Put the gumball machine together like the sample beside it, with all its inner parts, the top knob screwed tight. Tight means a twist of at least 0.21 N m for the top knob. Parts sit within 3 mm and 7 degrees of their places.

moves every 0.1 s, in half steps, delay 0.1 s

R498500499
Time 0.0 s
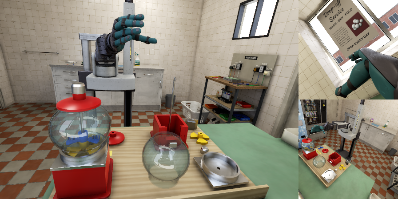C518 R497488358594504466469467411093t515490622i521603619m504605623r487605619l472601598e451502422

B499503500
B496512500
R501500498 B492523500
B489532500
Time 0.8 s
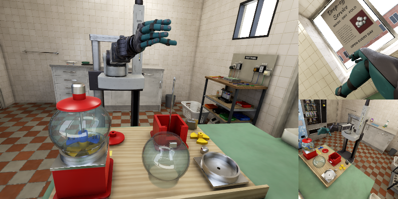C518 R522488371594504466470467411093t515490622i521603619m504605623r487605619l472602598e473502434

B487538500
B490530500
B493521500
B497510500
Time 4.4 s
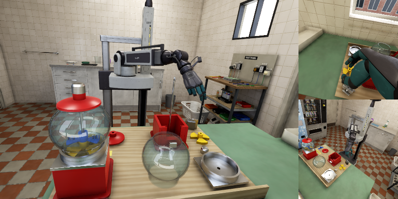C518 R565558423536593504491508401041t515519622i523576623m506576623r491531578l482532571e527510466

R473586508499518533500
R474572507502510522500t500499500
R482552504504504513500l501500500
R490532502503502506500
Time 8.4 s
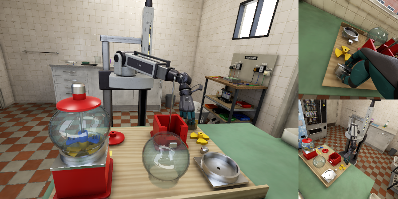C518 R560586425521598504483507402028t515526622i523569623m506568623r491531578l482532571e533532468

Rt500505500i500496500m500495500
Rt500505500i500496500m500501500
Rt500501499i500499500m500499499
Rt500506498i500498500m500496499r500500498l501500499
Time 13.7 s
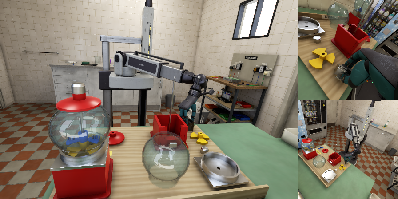C518 R557587424514598485412505452031t515524622i523570623m506570623r493528565l483531557e553532464

R498464499500498500500t500495500r499503507l500500506
R498452499501492503500r499501508l499501509
R498448499503484504500m500501500r499501507
R498464499503476506500l500501505
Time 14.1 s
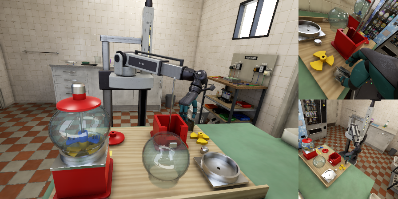C518 R557578424513598486414504448044t515518622i523577623m506577623r491531575l482531566e552525465

R499484497503468506500
R499494497505464507500l500501502
R496496498505464507500l500501502
R498496499503464506500l500501502
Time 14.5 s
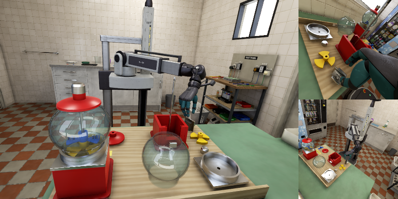C518 R557574425511599493429502429044t515518622i523577623m506577623r491531578l482532569e548522466

R498496499503464506500
R498496499503464508500
R498496499503464508500
R499496497503464508500
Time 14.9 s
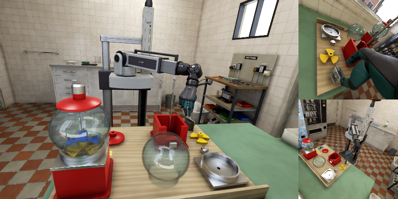C518 R557574425506600498452501412044t515518622i523577623m506577623r491531578l482532570e544522468

R499496497503464508500
R498496499501464507500
R498496499501464507500
R500496500501464507500
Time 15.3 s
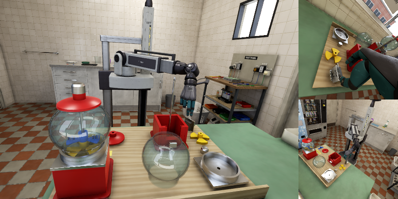C518 R556573425500600500478500402044t515518622i523577623m506577623r491531578l482532570e539521469

R500496500499464506500
R497496501498464508500
R497496501498464508500
R498496499498464508500
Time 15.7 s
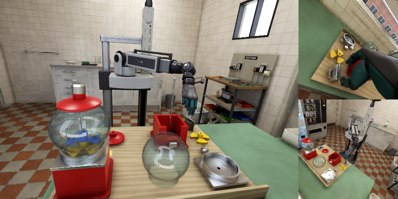C518 R556572425493600498509499400044t515518622i523577623m506577623r491531578l482532570e535520470

R498498499496464507500
R497498501496464507500
R499498502496464507500
R500500500495464504500
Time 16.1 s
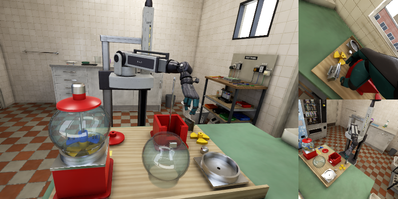C518 R556571426489599494533498406044t515518622i523577623m506577623r491531578l482532570e530520471

R498502499494464503500
R499500497494464503500
R503500495494464503500
R506504492492464503500
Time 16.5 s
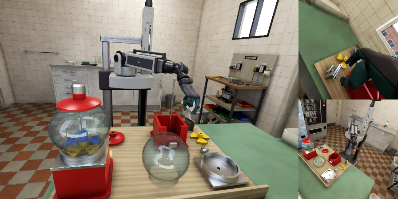C518 R557571425488598486558496419044t515518622i523577623m506577623r491531578l482532570e525521470

R506504488490464502500
R506504488490464502500
R506506489490464502500
R503506490491464500500
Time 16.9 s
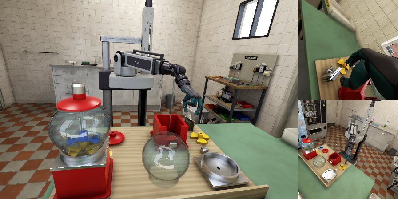C518 R559572423491597476579492439044t515518622i523577623m506577623r491531578l482532570e522523468

R501506494491464500500
R498504495490464502500
R497504496492464503500
R495506497492464503500
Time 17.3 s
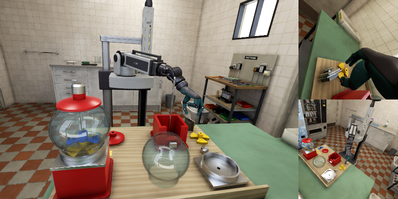C518 R559573422498595468592489463044t515518622i523577623m506577623r491531578l482532570e517525464

R494506499490464502500
R492504503491464500500
R489504503491464500500
R489504508490464502500
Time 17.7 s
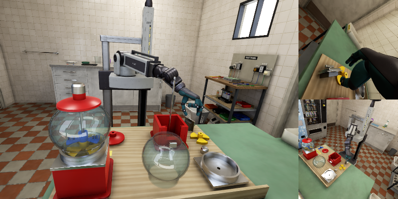C518 R558575423509592461599488494044t515518622i523577623m506577623r491531578l482532570e512527460

R488504510492464503500
R487502511492464503500
R487502511490464502500
R489504508490464502500
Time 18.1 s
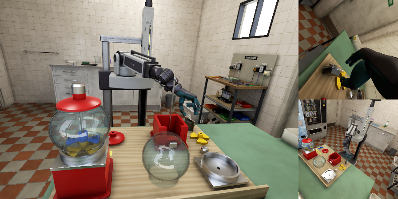C518 R557575425517589459598490519044t515518622i523577623m506577623r491531578l482532570e508528458

R492504503492464503500
R496504500495470502500
R496502498496476500500
R497502496497486501500
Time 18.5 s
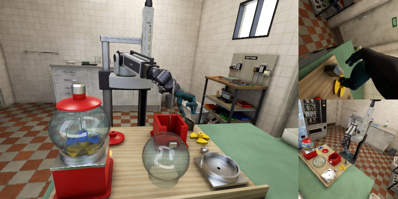C518 R556576426527587459590492543044t515518622i523577623m506577623r491531578l482532570e506529453

hold
hold
hold
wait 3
R498514499
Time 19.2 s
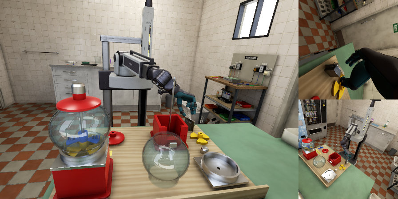C518 R556576426528587459588493546044t515518622i523577623m506577623r491531578l482532570e506529452

R499528502
R500534500
R498532499502500501500
R498532499
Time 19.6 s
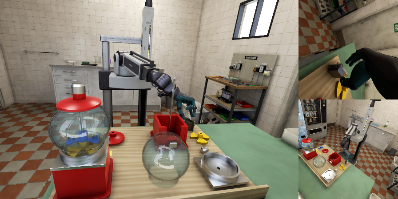C518 R556582426528587459588493546044t515518622i523577623m506577623r491531578l482532570e507534452

R498526499
R498516499
hold
hold
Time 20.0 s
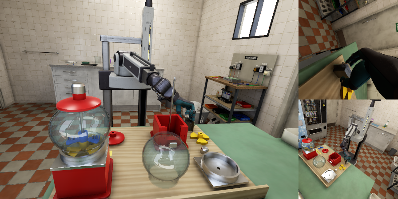C518 R556587427528587460588493546044t515518622i523577623m506577623r491531578l482532570e507537452

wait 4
Rt500503500i500496500m500496500
Rt500505500i500494500m500495500
Ri500494500m500495500
Rt500504500i500494500m500495500
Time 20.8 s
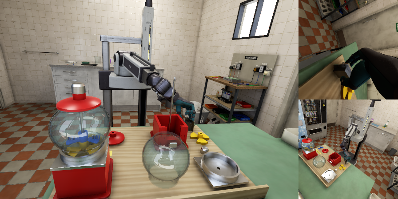C518 R556587427528587460588493546036t515521622i523572623m506573623r491531578l482532570e507537452

Rt500503500i500494500m500495500
Rt500504500i500494500m500495500
Rt500504500i500493499m500495500
Rt500504500i500499500m500494500
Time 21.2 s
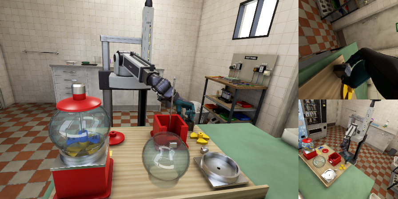C518 R556587427528587460588493546026t515525622i523566623m506567623r491531578l482532570e507537452

R497500496t500501500m500494500
Rt500503499i500498500m500498499
Rt500508498i500494499m500496498r500500497l501500499
Rt501514496i499492498m499494497r501499496l502499496
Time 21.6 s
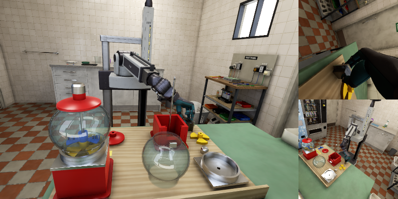C518 R556587426528587460588493546023t515526622i524564623m507565623r491531578l482532570e507537452

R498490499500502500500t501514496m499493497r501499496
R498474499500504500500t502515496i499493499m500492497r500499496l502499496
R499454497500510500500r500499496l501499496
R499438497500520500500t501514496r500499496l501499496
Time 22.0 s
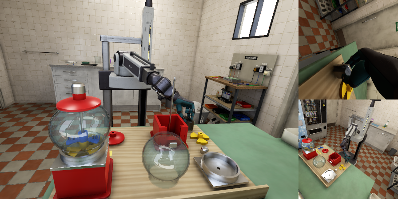C518 R556583426527587459589493544021t516527622i524563623m506564623r492530574l483531565e507533453

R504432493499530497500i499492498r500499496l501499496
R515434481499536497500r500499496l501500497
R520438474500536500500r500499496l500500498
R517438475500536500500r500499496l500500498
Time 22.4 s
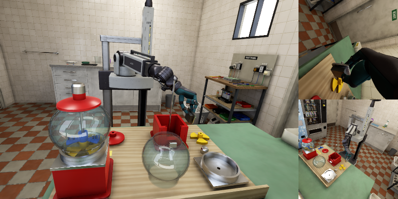C518 R558569423517587454597493522019t515528622i524563623m507563623r492529569l484530560e511521458

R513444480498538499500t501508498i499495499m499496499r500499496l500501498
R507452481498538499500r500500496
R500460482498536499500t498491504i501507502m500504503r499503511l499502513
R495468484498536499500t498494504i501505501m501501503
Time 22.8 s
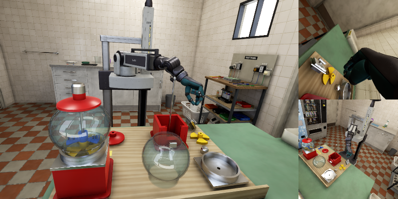C518 R560557419503587451600494494000t517541618i522555621m506556620r492528566l483531558e516513462

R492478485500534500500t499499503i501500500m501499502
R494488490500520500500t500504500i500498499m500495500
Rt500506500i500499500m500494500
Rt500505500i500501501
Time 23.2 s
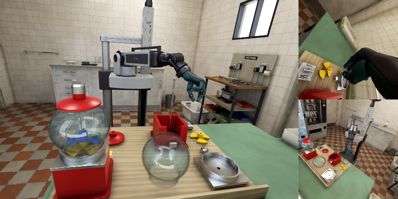C518 R559553417493587451597494475003t515538622i523557622m506555623r491531579l482532570e519510464

R499500497t500504500
Rt499500501i500504501m500498499
Rt499488503i500516502m499494495
Rt499470504i498525501m498487484
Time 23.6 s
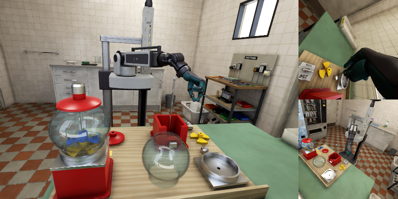C518 R559553416493587451597494475001t515540623i524561623m507551623r491531579l482532570e519510464

Rt500463501i494531498m499486472
Rt501466498i494525496m500491471
Rt501475496i495520495m501498484
Ri497511497
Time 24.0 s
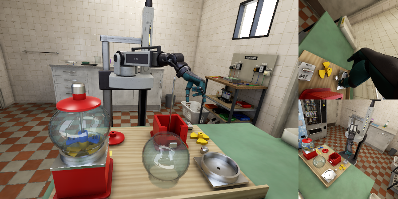C518 R559553416493587451597494475050t515501625i518596621m505536592r491531579l482532570e519510464

Rm501500496
Ri499500500
R496504500503506499500t500503499i500496501m500500497
R496510500506512497500t500505500
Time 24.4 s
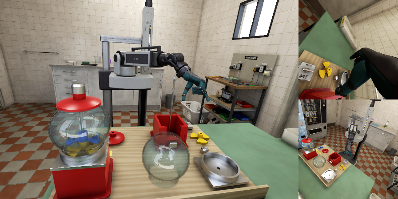C518 R559553416493587451597494475064t515491622i516603619m506536587r491531579l482532570e519510465

R495516502510520494500t500505500i500497501
R494522503514528491500
R493526505514532491500
R493526505514532491500t500503500r500500499
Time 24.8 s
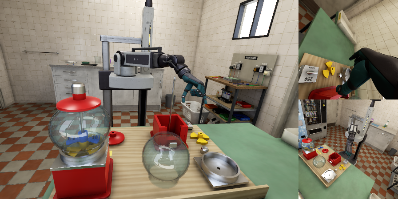C518 R558557418489591460590492458056t515496622i516599620m506536587r491531579l482532570e520513466

R491526504514532490500t500508501i500494502m500499498r500499497l500500499
R492526503514532490500t500499500i500499500m501500500r500500499l500501501
R492526503514532490500
R491528504513532489500m500501501
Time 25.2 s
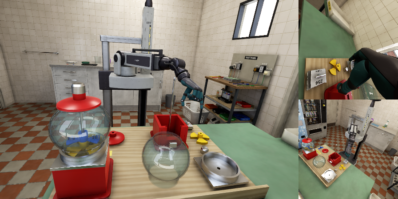C518 R556564420488595473576491436052t516499623i516596621m507536586r491531578l482532570e522517467

R490528506513532489500
R491526504514532487500
R491526504512532486500
R491528504511532488500
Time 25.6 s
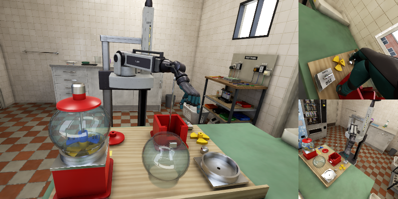C518 R555570421492599485557492418056t515496622i516598620m506537587r491531578l482532570e523521468

R491528504511532488500
R491528504512532486500
R491528504512532486500
R491526504510532485500
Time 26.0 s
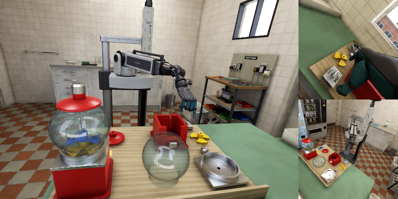C518 R553576423500600494534495406056t515496622i516598620m506537587r491531578l482532570e523525469

R491526504509532487500
R490528506509532487500
R490524506507528486500
R491518504506522489500
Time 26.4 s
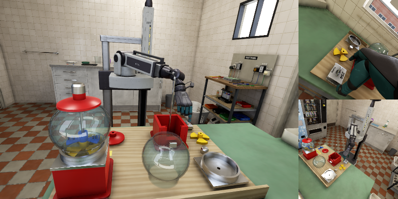C518 R552582425510600500510499401056t515496622i516598620m506537587r491531578l482532570e523530471

R492512503504512493500
hold
R498500499500502500500
hold
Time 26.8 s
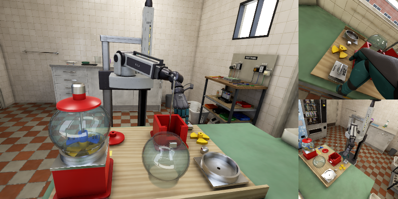C518 R551584426514599501502500400056t515496622i516598620m506537587r491531578l482532570e522531471

hold
hold
hold
R500514496
R500526496
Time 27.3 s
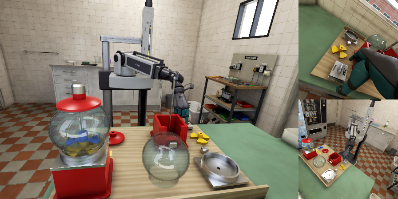C518 R551585426514599500501500400056t515496622i516598620m506537587r491531578l482532570e523532471

R499530497502500501500
R498528499
R498524499
R498522499
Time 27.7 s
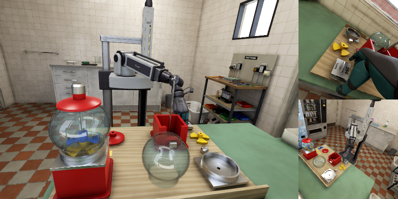C518 R551591426513599501501501400056t515496622i516598620m506537587r491531578l482532570e523537471

hold
hold
R498500499
hold
